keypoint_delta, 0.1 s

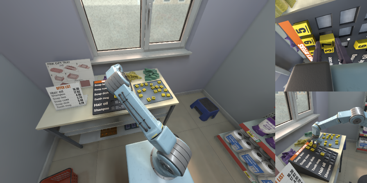R -180 609 690, -6 97 26, 19 26 -95, 32. Camera 732, 0 73 69, 100 0 0

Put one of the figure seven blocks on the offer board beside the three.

R500502501506509470494492530
